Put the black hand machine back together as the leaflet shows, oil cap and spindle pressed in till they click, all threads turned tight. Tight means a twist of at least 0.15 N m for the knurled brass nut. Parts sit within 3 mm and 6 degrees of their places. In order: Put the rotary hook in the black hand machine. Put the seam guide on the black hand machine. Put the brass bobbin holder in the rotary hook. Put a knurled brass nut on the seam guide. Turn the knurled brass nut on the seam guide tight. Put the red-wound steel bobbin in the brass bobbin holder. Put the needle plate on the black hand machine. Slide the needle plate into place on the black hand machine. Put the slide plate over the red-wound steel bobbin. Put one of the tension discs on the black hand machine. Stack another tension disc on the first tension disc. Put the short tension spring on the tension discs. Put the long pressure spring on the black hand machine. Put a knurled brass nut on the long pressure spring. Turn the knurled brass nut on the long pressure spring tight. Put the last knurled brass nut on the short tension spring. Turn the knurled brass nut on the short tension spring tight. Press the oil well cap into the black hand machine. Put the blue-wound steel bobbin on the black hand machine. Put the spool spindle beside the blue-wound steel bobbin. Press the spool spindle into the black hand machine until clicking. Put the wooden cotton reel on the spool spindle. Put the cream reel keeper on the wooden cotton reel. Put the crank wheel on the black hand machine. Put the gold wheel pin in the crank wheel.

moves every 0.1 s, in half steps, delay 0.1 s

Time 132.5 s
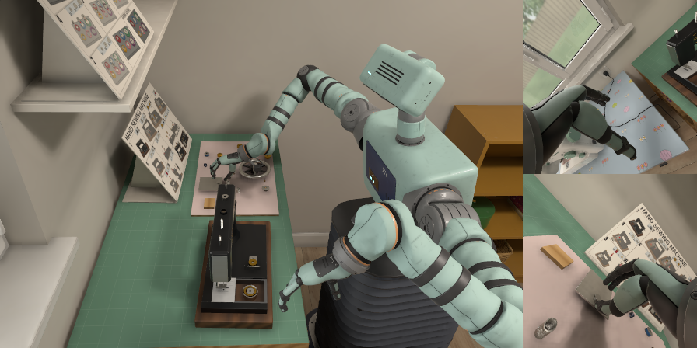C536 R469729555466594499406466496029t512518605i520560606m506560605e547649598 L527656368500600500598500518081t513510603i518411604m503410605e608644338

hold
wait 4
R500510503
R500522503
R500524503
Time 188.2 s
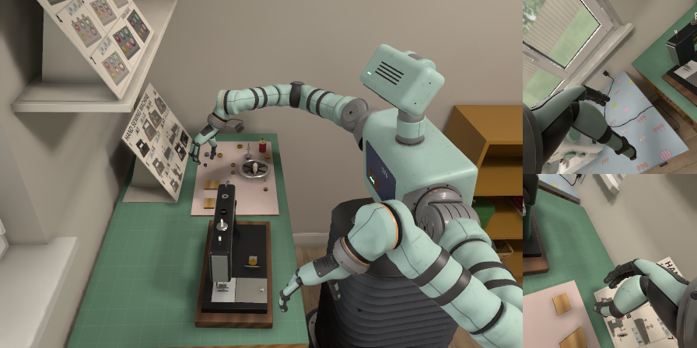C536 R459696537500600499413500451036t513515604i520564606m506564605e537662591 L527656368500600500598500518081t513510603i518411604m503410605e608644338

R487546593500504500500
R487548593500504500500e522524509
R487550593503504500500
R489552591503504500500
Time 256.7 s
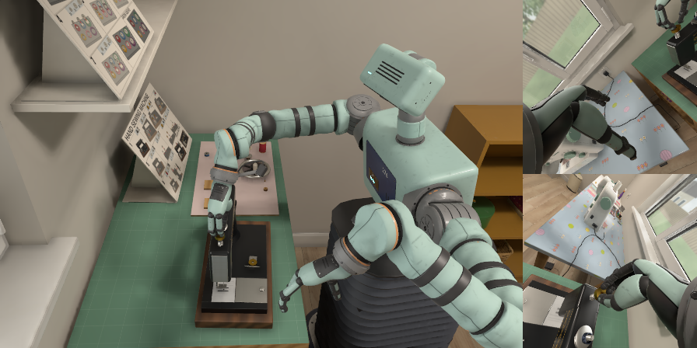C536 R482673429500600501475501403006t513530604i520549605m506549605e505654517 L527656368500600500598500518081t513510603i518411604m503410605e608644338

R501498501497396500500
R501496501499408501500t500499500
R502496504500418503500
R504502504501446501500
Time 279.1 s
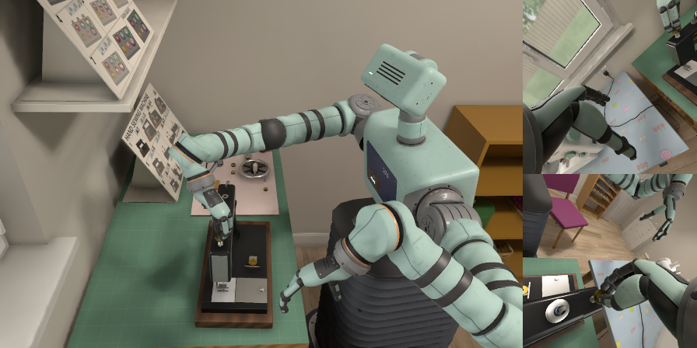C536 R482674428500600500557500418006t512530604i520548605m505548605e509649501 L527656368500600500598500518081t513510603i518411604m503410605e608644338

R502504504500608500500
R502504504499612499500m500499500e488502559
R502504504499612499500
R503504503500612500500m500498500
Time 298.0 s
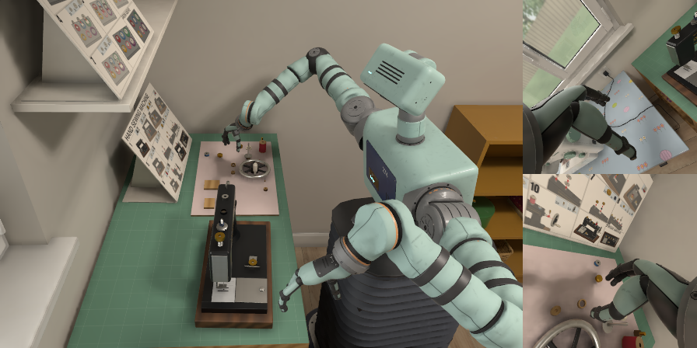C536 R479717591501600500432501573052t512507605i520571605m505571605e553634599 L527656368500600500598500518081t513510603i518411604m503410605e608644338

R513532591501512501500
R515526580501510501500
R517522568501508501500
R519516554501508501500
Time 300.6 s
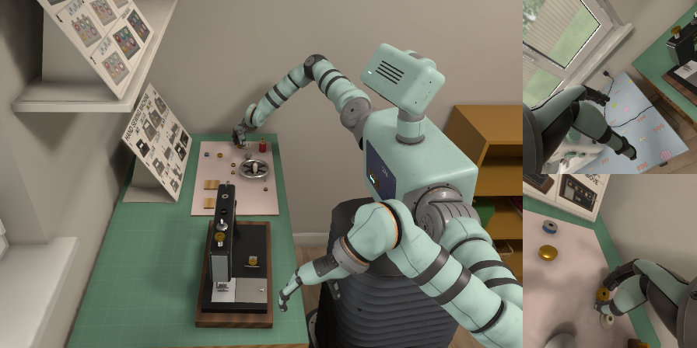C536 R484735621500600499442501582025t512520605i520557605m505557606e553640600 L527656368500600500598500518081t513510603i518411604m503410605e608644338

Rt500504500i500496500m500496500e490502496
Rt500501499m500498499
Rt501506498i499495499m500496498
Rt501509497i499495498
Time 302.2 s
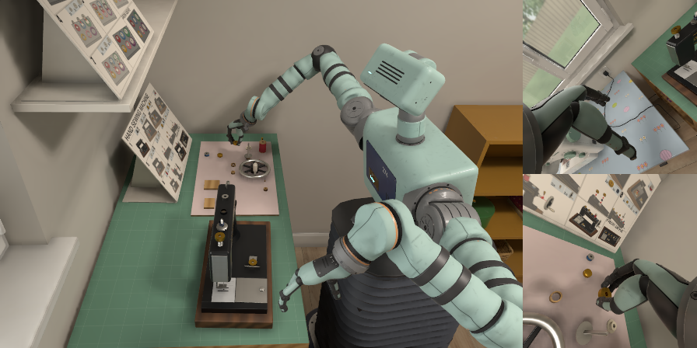C536 R480720601500600501417500556015t513524604i520551605m505553605e558632600 L527656368500600500598500518081t513510603i518411604m503410605e608644338

R498462418497462500500
R499462419497462500500
R499462419500462500500
R502462419500462500500t500512497
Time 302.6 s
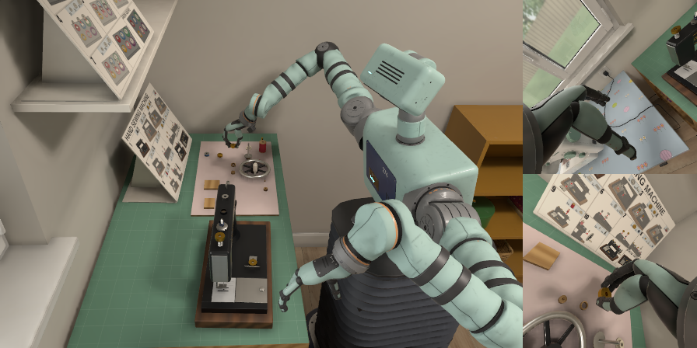C536 R479712583500600500405500530015t513524604i520551605m505553606e561629600 L527656368500600500598500518081t513510603i518411604m503410605e608644338

R502462419497462500500
R504462420497462500500
R507462420499462499500
R507462420499464499500t500510497i499497499
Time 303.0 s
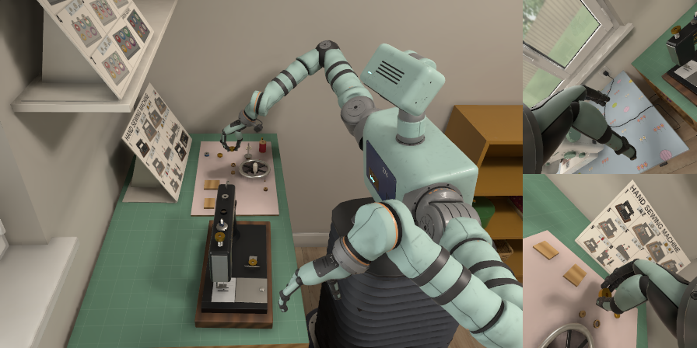C536 R480704566500600500400500502015t513524604i520550605m505554606e561628600 L527656368500600500598500518081t513510603i518411604m503410605e608644338

R507462420499464499500m500493497
R508462422500462500500t500509497
R509462420499462501500i500498499
R509462420497464500500t500510497i500497499
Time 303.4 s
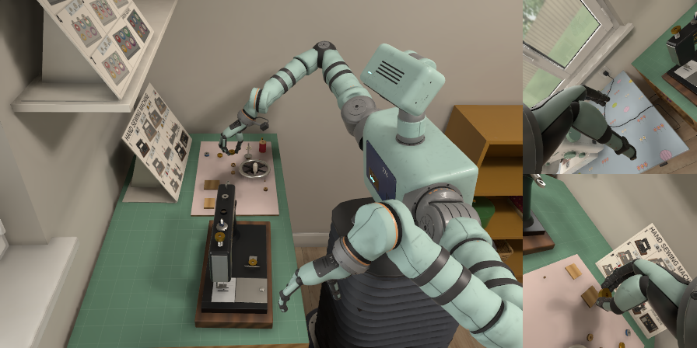C536 R481696548500600501404500473015t513524604i520550605m506553606e558628599 L527656368500600500598500518081t513510603i518411604m503410605e608644338

R508462422499464499500t501512497m499493497
R511464421500462500500t501513497i499496499m499492497
R509464420500462500500t501511497i499497499m499493497e458500481
R509464420499462499500t500509497i500498499m500494497e452500476
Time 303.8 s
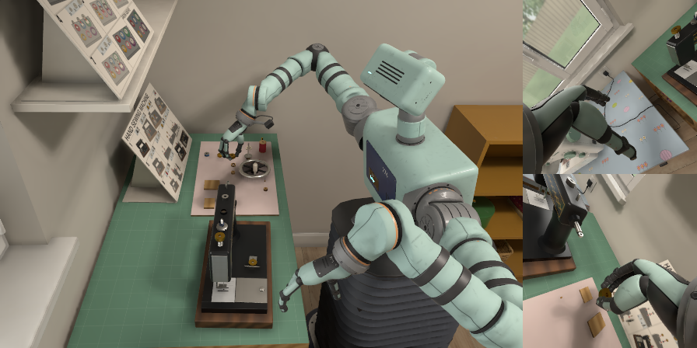C536 R482689530500600501415500448015t513524604i520550605m505553606e551630597 L527656368500600500598500518081t513510603i518411604m503410605e608644338

R511464419499462499500t500510497i500497499m500493497e450504475
R509464420497464500500t500511497e447510472
R509466420499464501500e444510467
R509468420500464500500t499509498i499498500m500494498
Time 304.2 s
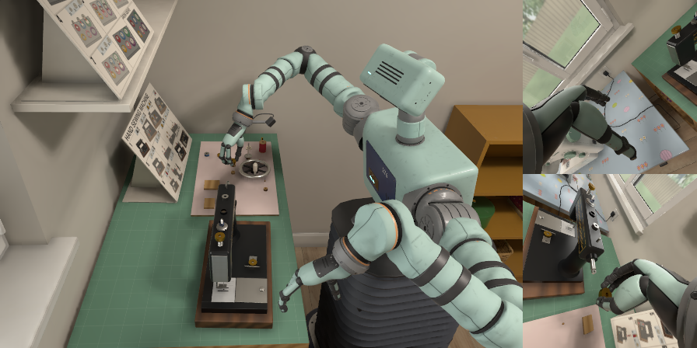C536 R484681512500600500433500426015t513524604i520550605m505553605e541630592 L527656368500600500598500518081t513510603i518411604m503410605e608644338

R508468419499464499500
R506470417497462500500
R505470416499462501500
R504472418499464501500
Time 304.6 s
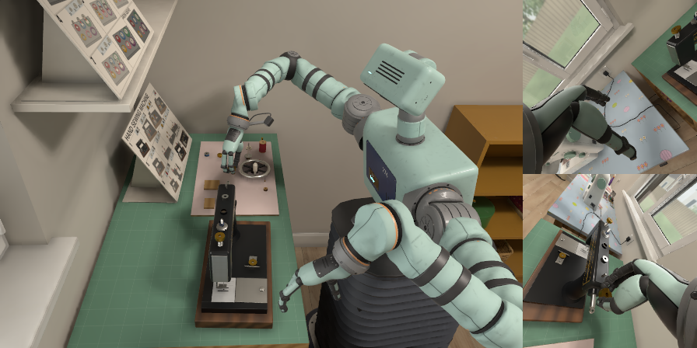C536 R485675494500600500457500410015t512524604i520551605m506554606e528632583 L527656368500600500598500518081t513510603i518411604m503410605e608644338

R505474419499464501500
R502476419500464500500
R501478418500464500500t501510497i500497499m499493497
R501480418497464500500m499492497
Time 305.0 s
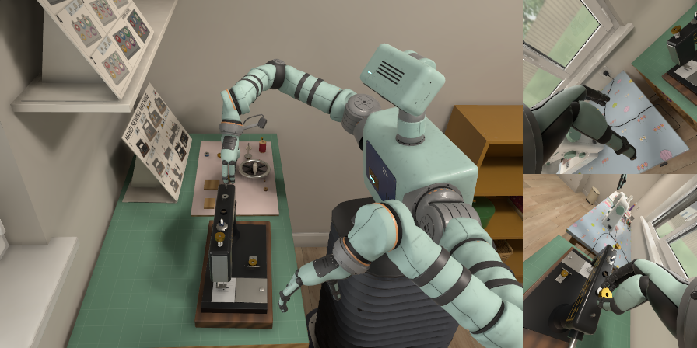C536 R485670476501600501483501401015t512524604i520551605m506554606e516634568 L527656368500600500598500518081t513510603i518411604m503410605e608644338

R499484419497464500500e464506414
R497488422499464501500
R494490425499466501500t500511497
R493492432499470501500
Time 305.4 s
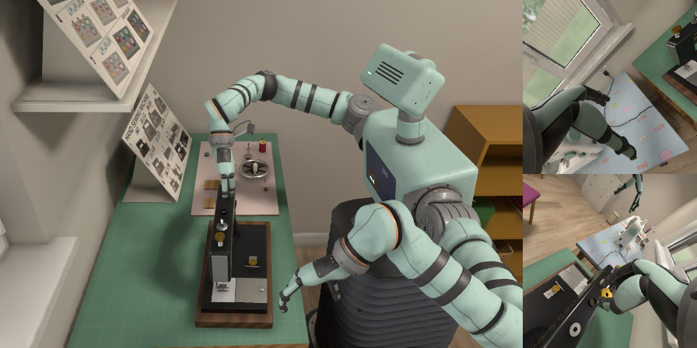C536 R484668457501600500511500401015t513524604i520550605m505553606e507635549 L527656368500600500598500518081t513510603i518411604m503410605e608644338

R492498445499474501500
R495502458499478501500
R495504469499484501500
R497504482499490501500
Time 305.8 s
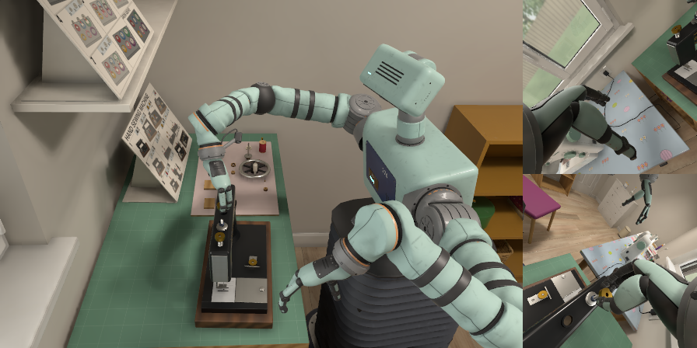C536 R482668445501600500530500405015t513524604i520550605m505553606e504637532 L527656368500600500598500518081t513510603i518411604m503410605e608644338

R499502489499494501500
R500500497t500509498i499498499m500493497
R501498501t499507498i500499499m500494497
hold
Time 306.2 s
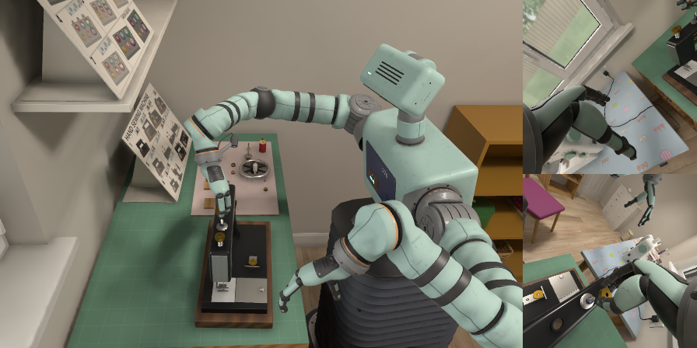C536 R481669443500600500534500406015t513524604i520550605m505553605e504638527 L527656368500600500598500518081t513510603i518411604m503410605e608644338

Rt499508498
Rt500509498
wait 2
R503498505500498500500i499498500
hold
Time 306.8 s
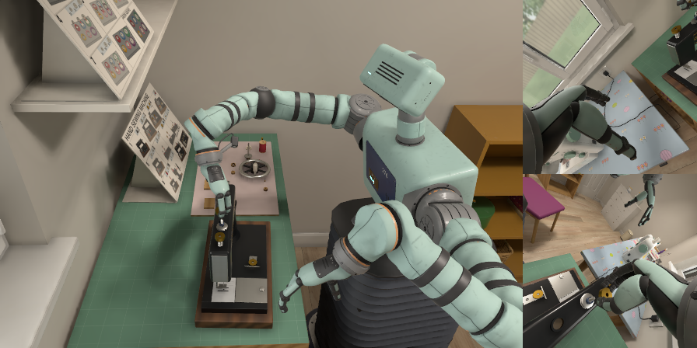C536 R481669443500600500534500406015t513524604i521551605m505554605e504639527 L527656368500600500598500518081t513510603i518411604m503410605e608644338

hold
hold
hold
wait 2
R504504504
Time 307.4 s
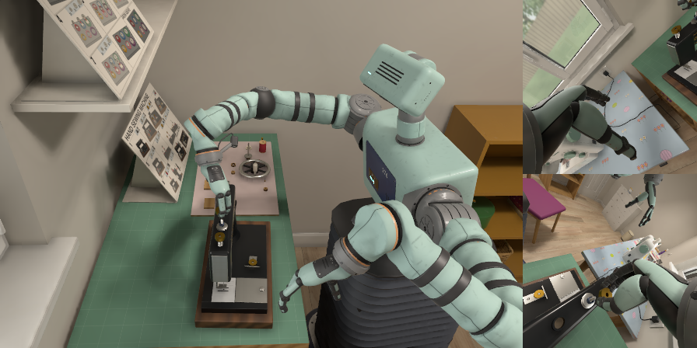C536 R481669443500600500535500406015t513524604i520551605m505554605e504639527 L527656368500600500598500518081t513510603i518411604m503410605e608644338

R506514502
R506516502
R504512501
R503508503
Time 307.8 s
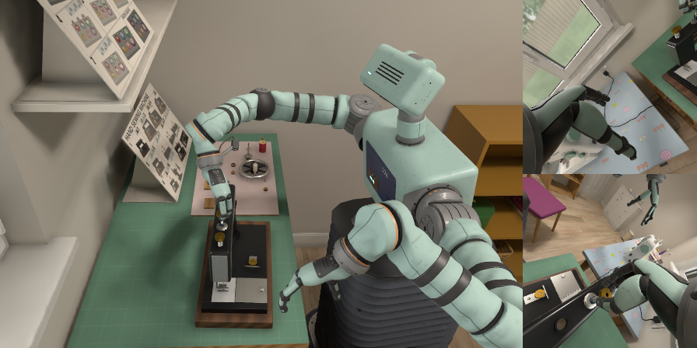C536 R482672443500600500535500406015t513524604i520551605m505554605e504640528 L527656368500600500598500518081t513510603i518411604m503410605e608644338

R503506503
hold
hold
hold
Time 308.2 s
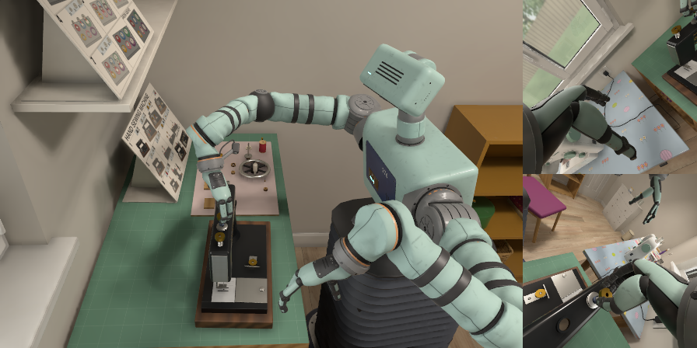C536 R482674443500600500535500406015t513524604i520551605m505554605e504641528 L527656368500600500598500518081t513510603i518411604m503410605e608644338

R503498503
R503500503
R500502503
R500504503
hold
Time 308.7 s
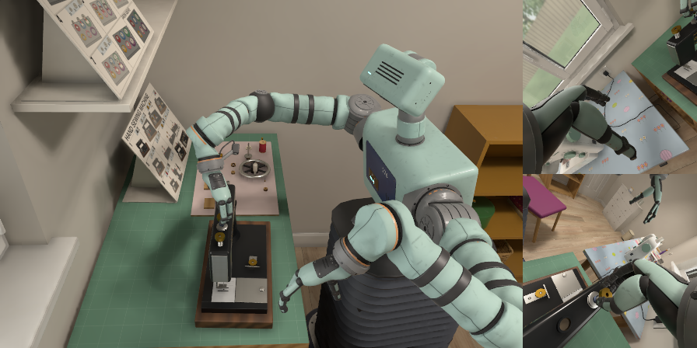C536 R482675443500600500535500406015t513524604i520551605m505554605e504642528 L527656368500600500598500518081t513510603i518411604m503410605e608644338

hold
hold
R503500503
R503504503
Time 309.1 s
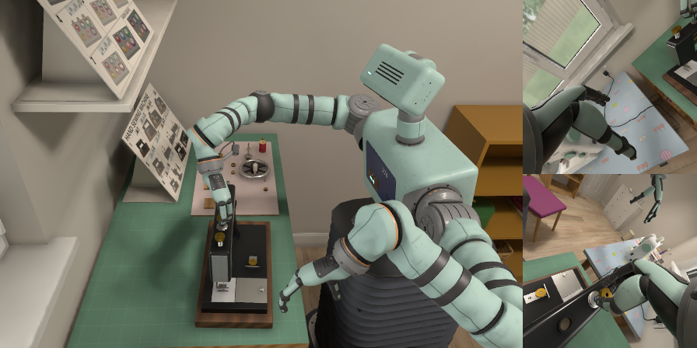C536 R482675443500600500535500406015t513524604i520551605m505554605e504642528 L527656368500600500598500518081t513510603i518411604m503410605e608644338

hold
Rt499510497
Rt499511497i500498499m500493498
Rt499510497m500494498
R501498501500508500500t499512496i500497499m500493497
R500498500500548500500t499513496
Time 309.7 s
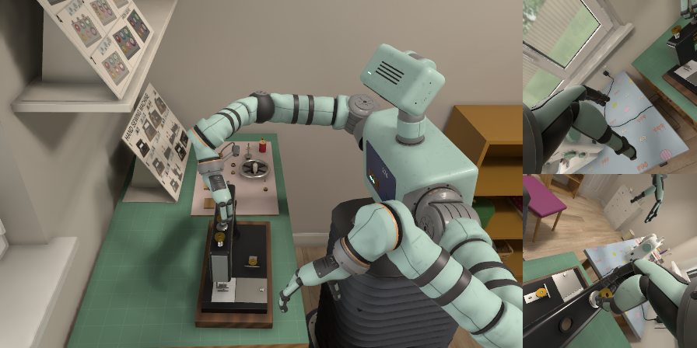C536 R482676443500600500535500406015t513524604i520550605m505553605e504643528 L527656368500600500598500518081t513510603i518411604m503410605e608644338

R499498501501588501500e506454548
R500498503500606500500
R499498504499610501500
R499498504499610501500
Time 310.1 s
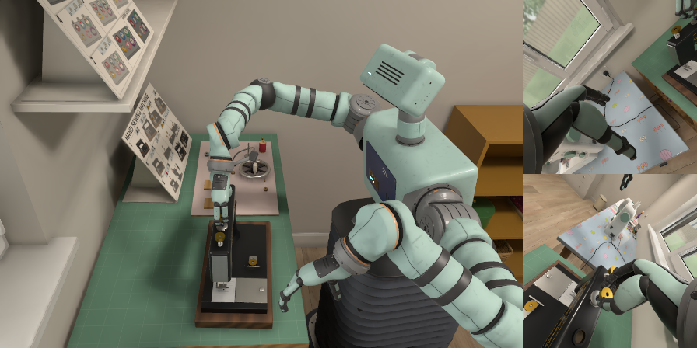C536 R482676443500600501480501402015t512524604i521550605m505554605e505633536 L527656368500600500598500518081t513510603i518411604m503410605e608644338

R499498504500610500500
R498498506500610500500
R498498509500612503500t501511497m500490497
R499498510501612501500
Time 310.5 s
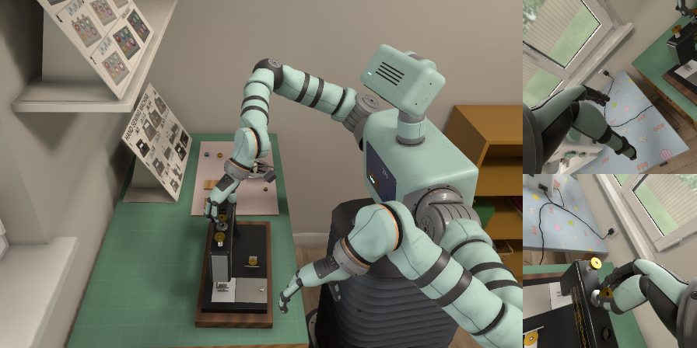C536 R481676443502600500414501448015t512525604i521550605m505555605e510617529 L527656368500600500598500518081t513510603i518411604m503410605e608644338

R499498510501612501500
R502498510504612501500
R504496511504604501500
R505496510501564501500
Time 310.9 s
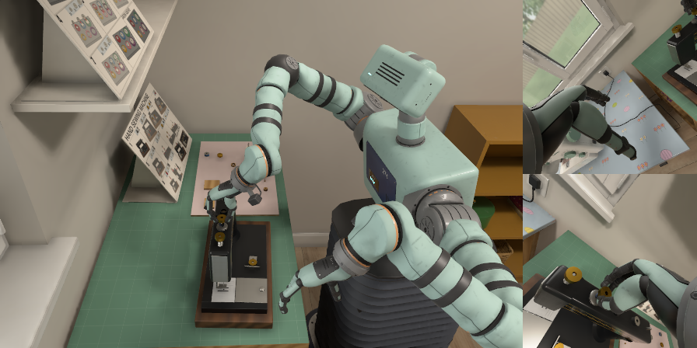C536 R481676443501600499405501530015t515525604i521551605m506553605e519607507 L527656368500600500598500518081t513510603i518411604m503410605e608643338

R506496508501522501500
hold
hold
R505498507501502499500t497509497m499495498
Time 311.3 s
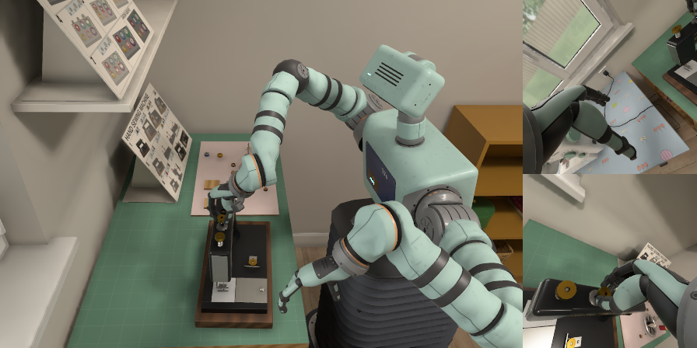C536 R481676443500600499417500556015t515524604i521551605m506553605e523606499 L527656368500600500598500518081t513510603i518411604m503410605e608643339

Rt499503499i500499499m500498499
Rt500499500i500501500m500501500
Rt500499500i500502500m500501500
R505492507t499498500i500502500m500502500
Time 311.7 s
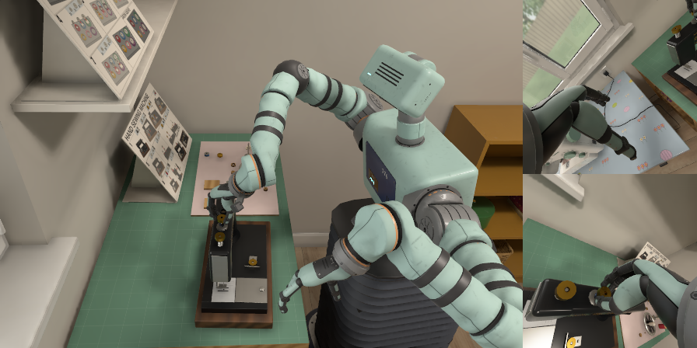C536 R481676443500600499417500556017t516523604i522552605m506553605e523606498 L527656368500600500598500518081t513510603i518411604m503410605e608644339

R503486503t499498500i500502500m500503500
R501482499500498500500t498496500i500506500m500506500
R501482496t498496500i499506500
R501488499t498498500
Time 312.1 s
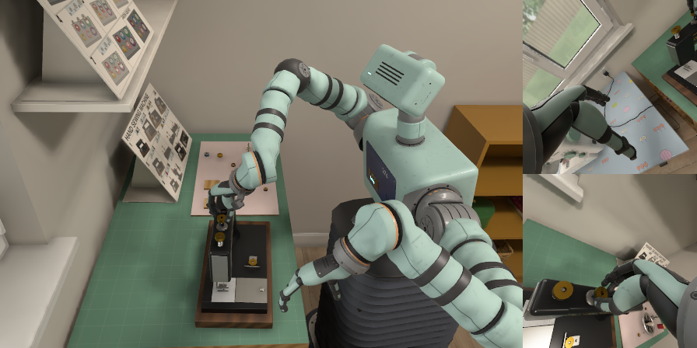C536 R481674444500600500417500556023t516520604i522556605m506557605e523606499 L527656368500600500598500518081t513510603i518411604m503410605e608644339

R501494501t498500500
Ri499500500
hold
R503496503500492500500t499503500i499497500m500497500
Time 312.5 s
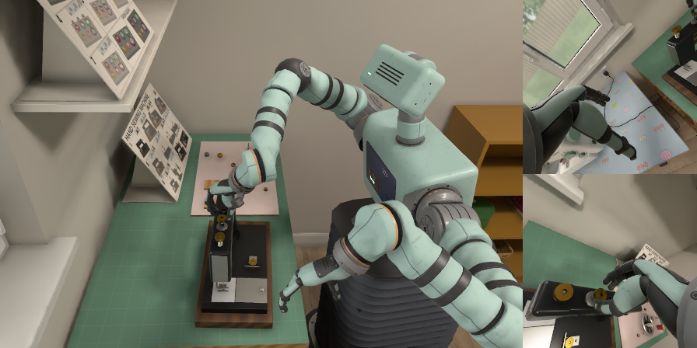C536 R481673443500600500417500556029t513519605i520560605m506560605e523605498 L527656368500600500598500518081t513510603i518411604m503410605e608644338

R503496503500454500500t500509500i500492500m500492500
R503498503500412500500t500505500i500495500m500495500
R503498505500394500500t500506499m499498499
R503498505499390499500t500501500i500498500m500498500
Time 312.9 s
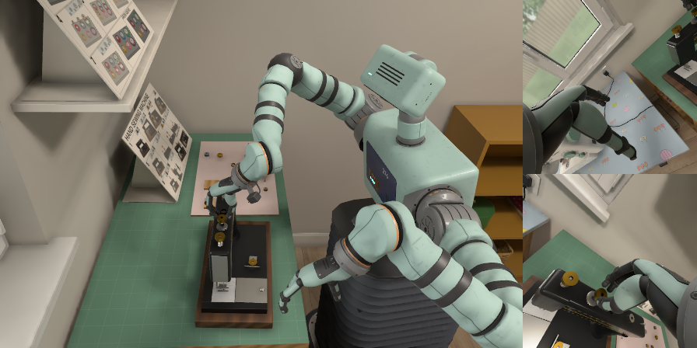C536 R481673443500600501401500514017t513524605i520554605m506554605e519606508 L527656368500600500598500518081t513510603i518411604m503410605e608644338

R502498504499388499500t500504500i500495500m500495500e455558605
R500496503497390500500m500496500
R503496503497390500500t500504500i500496500m500496500
R502498504499388499500t500505499i499497499m500498499
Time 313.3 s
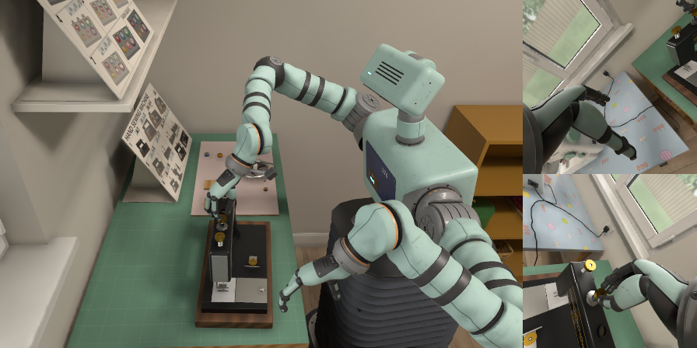C536 R482673443500600501423501436010t513528604i520550605m506551605e510616529 L527656368500600500598500518081t513510603i518411604m503410605e608644338

R499498504499390499500t500501500i500499500m500499500
R499498504499390499500t500503499i500498499m500499499
R500498503497388497500t500506498i500496499m500497499
R500498503497388497500t499500500i500501500m500500501
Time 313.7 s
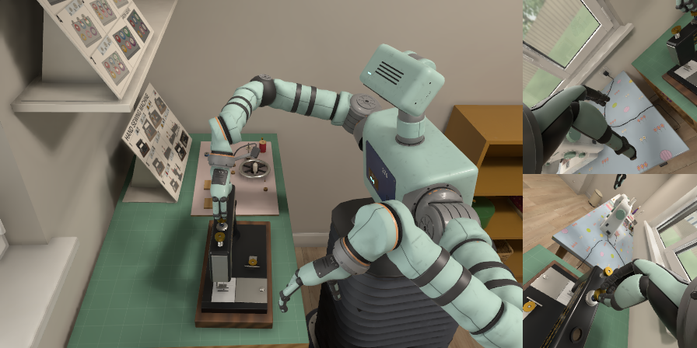C536 R481673444499600502495501400005t513531604i520548605m506549604e505633536 L527656368500600500598500518081t513510603i518411604m503410605e608644338

R501498501499388499500t500503499i500499500m500499500
R503498503499396499500t500496501i500502501m500501501e508532392
R504504501499434499500t500497501
R504512501500484500500e503524473
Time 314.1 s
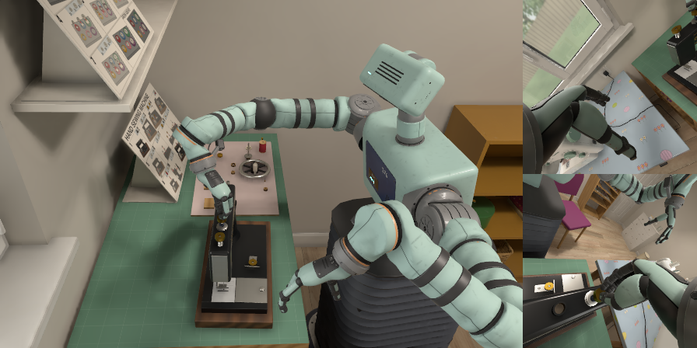C536 R481673444500600499566499425003t513532603i520548605m506548605e505643519 L527656368500600500598500518081t513510603i518411604m503410605e608644338

R504508504503542500500
R502506507503588500500
R500506506500608500500i501502501
R502506504499612499500
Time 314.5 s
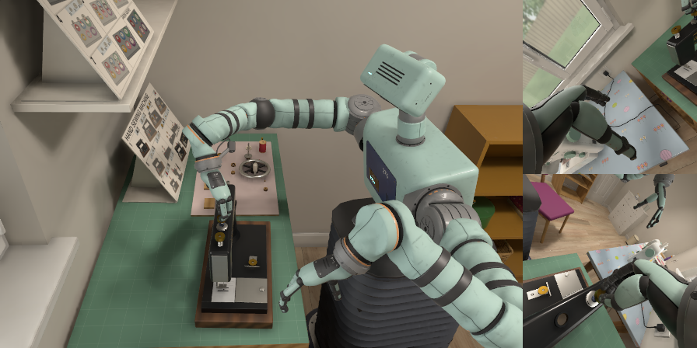C536 R481673443500600501532501405005t512530604i520547605m506549605e504646525 L527656368500600500598500518081t513510603i518411604m503410605e608644338

R501506501499612499500
R500506500500610500500i500503500
R500506500500610500500
R500506503499612499500i500504501
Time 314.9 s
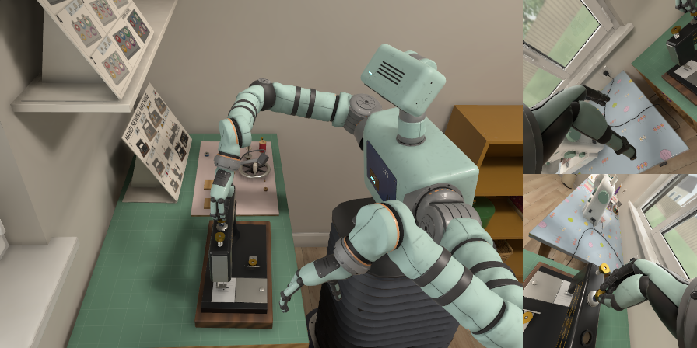C536 R482674443500600501451501413005t513530604i520547605m506548605e505637536 L528656368500600500598500518081t513510603i518411604m503410605e608644338

R500504503499612499500
R500504503500612500500
R500506503501612501500i500503501m499501501
R500506503501612501500e542438390
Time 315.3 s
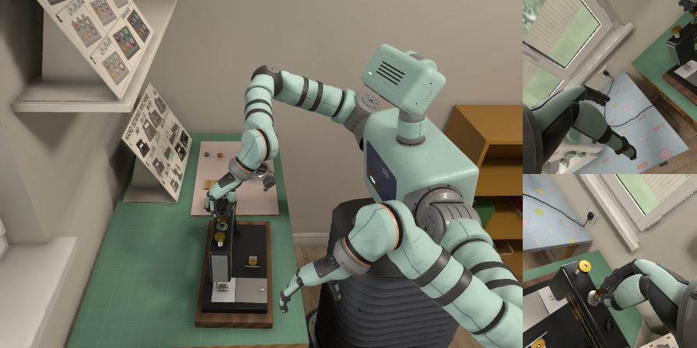C536 R481674443501600499403501478006t513530604i520548605m506548605e508622526 L527656368500600500598500518081t513510603i518411604m503410605e608644338

R499506504503612500500i500503501
R499504504501604501500
R500498506501564501500
R500492506500516500500i501504502m500502502
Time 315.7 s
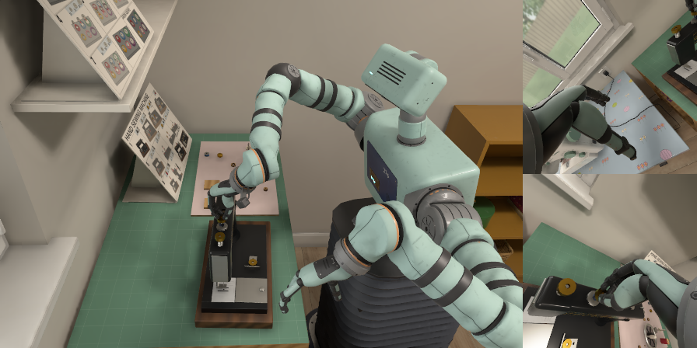C536 R481674443500600500414500551006t513530604i520548605m505548605e518611503 L527656368500600500598500518081t513510603i518411604m503410605e608643339

R500492506500460500500m501501501
R504494504500414500500i500499500m501500500
R506494502499394501500i500497499e447552602
R504496504497390500500m500499499
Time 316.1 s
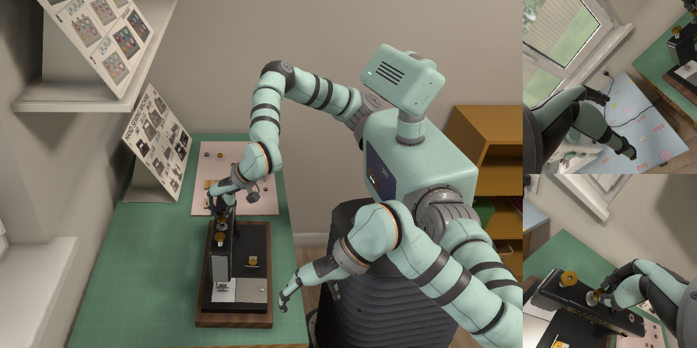C536 R481673443501600501401501514008t513530604i520551606m505549606e515612510 L527656368500600500598500518081t513510603i518411604m503410605e608643339

R502498504499390499500
R500498503499388499500
R502498504497388500500
R502498504497390500500
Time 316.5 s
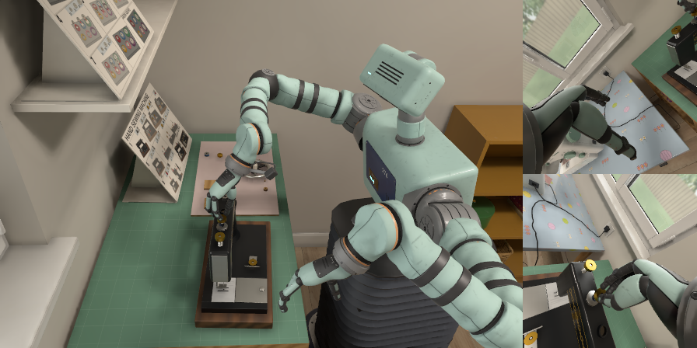C536 R482673443501600501423501436006t513530604i520549606m505548605e507627531 L527656368500600500598500518081t513510603i518411604m503410605e608644338

R500498503499390499500
R500498503499390499500
R500498503499390499500
R500498503499390499500
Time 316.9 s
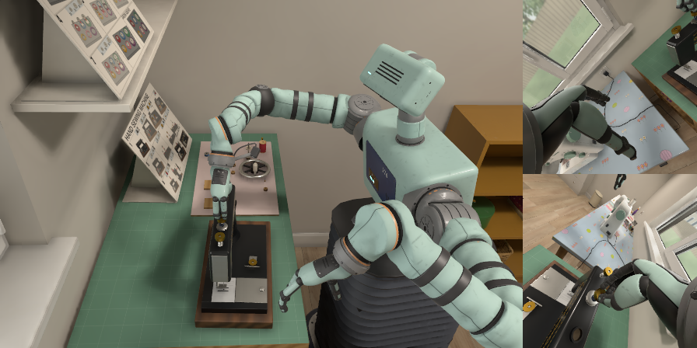C536 R481673444499600501495501400006t513530604i520549606m505548605e504641535 L527656368500600500598500518081t513510603i518411604m503410605e608644338

R501498501500388497500
R501498501500396497500
R504504501499436499500e509490430
R504510501500484500500
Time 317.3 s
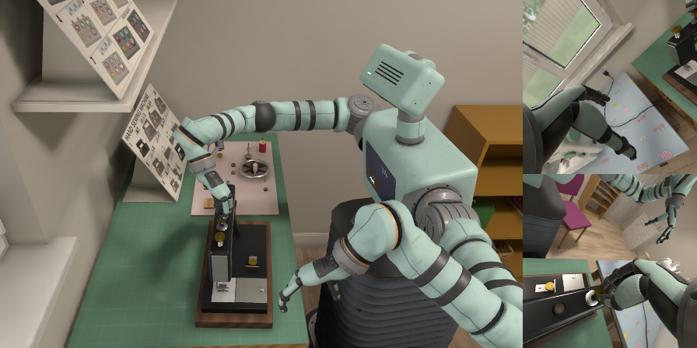C536 R481673444500600499566499425006t513530604i520549606m505548605e505645518 L527656368500600500598500518081t513510603i518411604m503410605e608644338

R504506504501542501500
R503506505503588500500
R502504504501608499500m500501501
R500504503499612499500t501501500
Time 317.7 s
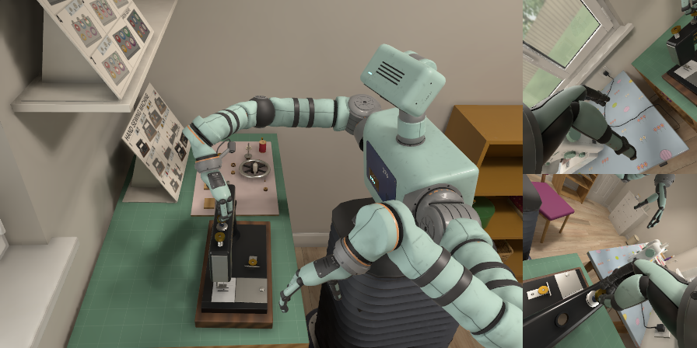C536 R481674443499600501533501405007t512529604i520549606m505548604e504645525 L527656368500600500598500518081t513510603i518411604m503410605e608644339

R500504503499614499500
R501504501499612499500
R501504501499610499500
R503504503499612499500i499499500
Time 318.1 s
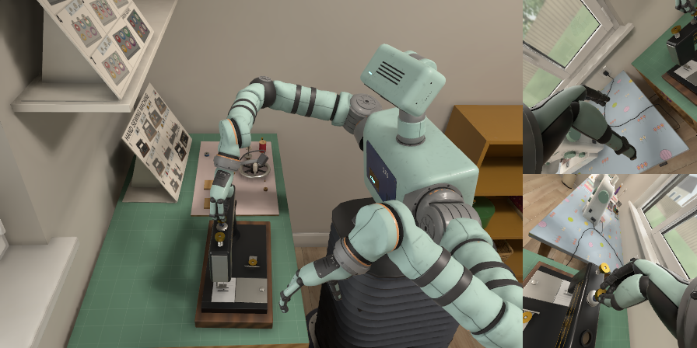C536 R481674443500600501452501412006t513530604i520549606m505548604e505635537 L527656368500600500598500518081t513510603i518411604m503410605e608644338

R503504503500614500500m501502502
R501504501500612500500i499499499
R500504503500612500500
R500504503500612500500
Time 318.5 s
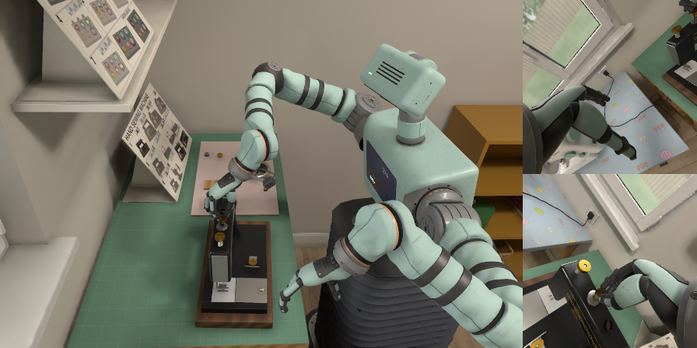C536 R481674443501600500403501477006t513530604i520549606m506547604e509619525 L527656368500600500598500518081t513510603i518411604m503410605e608644338

R500504503501614501500i500498499
R500502503501606501500m500504503
R503496503500566503500i500498500
R503490503m500505503
